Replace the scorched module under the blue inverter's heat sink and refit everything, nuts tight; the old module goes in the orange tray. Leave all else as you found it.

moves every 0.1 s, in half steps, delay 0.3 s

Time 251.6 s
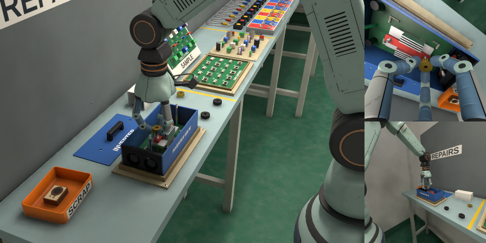C533 R482630446500600500461500408019t500483646i516509646m485509646e549520419

R500508500
R500508500
R500510500
R500510500
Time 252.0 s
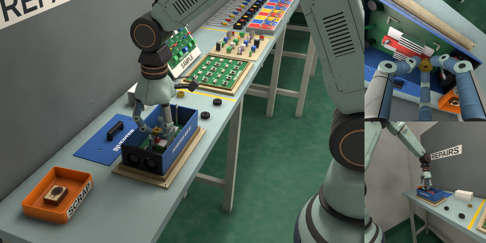C533 R482632446500600500461500408019t500483646i516509646m485509646e548520420

hold
R500502500
R500500500
hold
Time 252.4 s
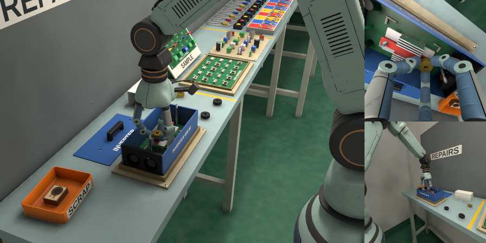C533 R482634446500600500461500408019t500484646i516509646m485509646e547520420

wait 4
Rt500506497i493496497m507496497
Rt500501500i499500500m501500500
Rt500498500i502501500m498501500
Rt500496500i503502500m497502500
hold
hold
Rt500498500m499500500
Rt500498500
